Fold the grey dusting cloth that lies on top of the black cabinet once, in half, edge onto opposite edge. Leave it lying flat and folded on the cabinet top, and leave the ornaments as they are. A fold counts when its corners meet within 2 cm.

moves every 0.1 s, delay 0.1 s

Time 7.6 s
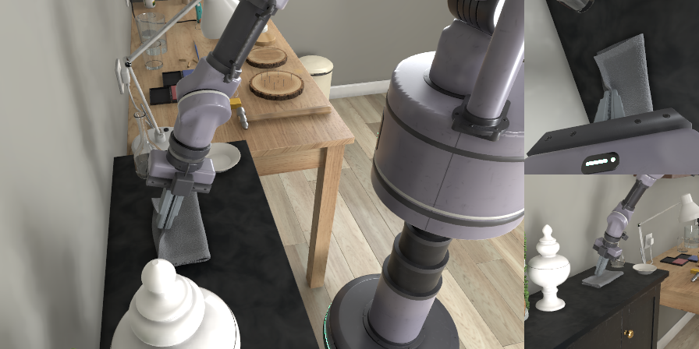C539 R451646387464593491590537522003e524521410

hold
R500499500500500501511
hold
R499499500
R499499500
R499498500500500500509
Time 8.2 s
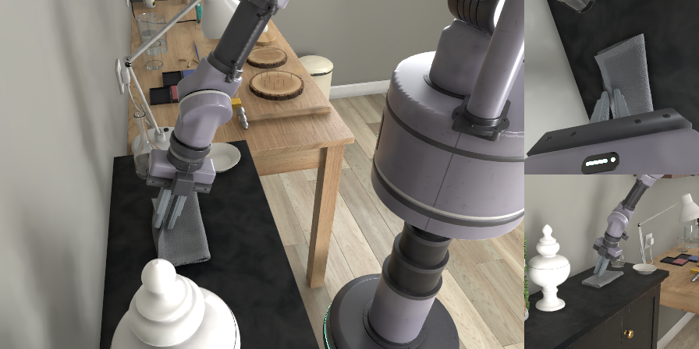C539 R451645387463593491590538522014e524521410

R499495499
R499491499500500499518
R501484500501500496500
R504477500502500492534
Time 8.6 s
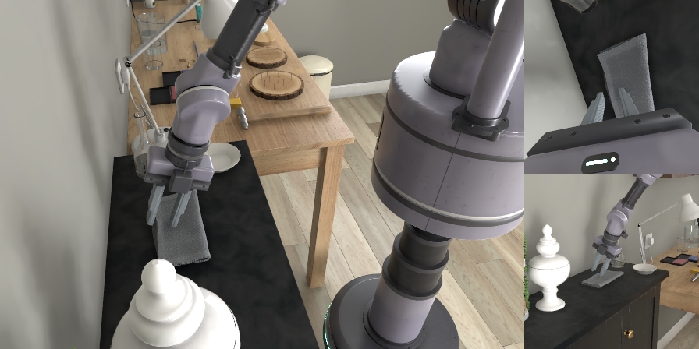C539 R451642387465593492591536522041e525518410

R510469497503500488500
R515463494503500486540
R519462492503500485535
R522464491504500484500
